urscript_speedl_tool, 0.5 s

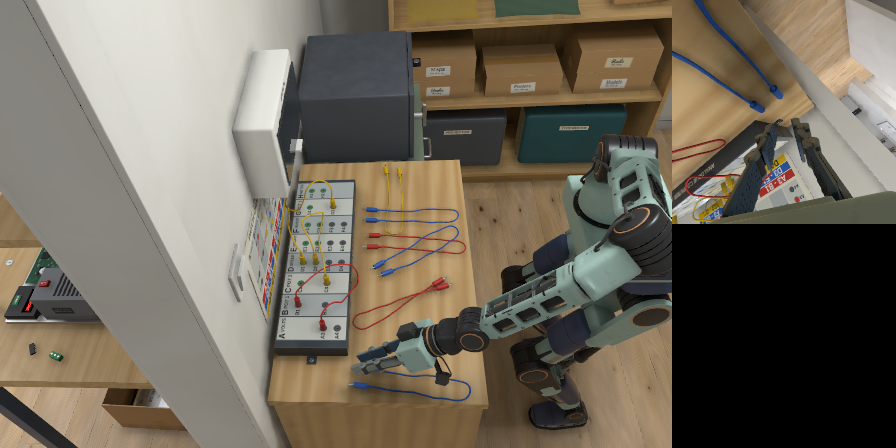R -51 1169 597, -80 59 9, -34 -32 -88, 28. Base. Camera 2005, -7 75 65, 100 10 0

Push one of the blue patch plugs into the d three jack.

speedl(in_tool([0.029, 0.030, -0.003, 0.04, -0.04, -0.42]), a=5)
rq_move(204)
set_base([0.000, 0.000, 0.000])
